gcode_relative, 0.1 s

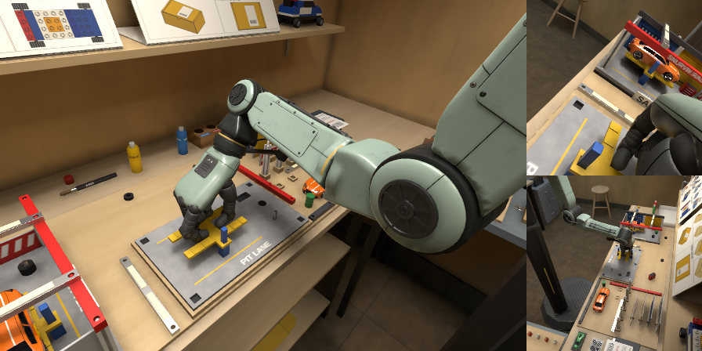R 387 -266 858, -4 1 -100, 73 68 -2, 9, tips 22 36 129, 24 73 131, 8 54 76, -14 52 68. Base. Camera 326 148 1292, -6 -82 -57, -100 2 8

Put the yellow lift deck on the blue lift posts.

G91 G1 X-0.1 Y0.0 Z-0.4 A0.0 B0.0 C0.0 S0.0
M100 (thumb) 0.0 -1.0 0.4
M100 (index) -0.3 1.1 0.5
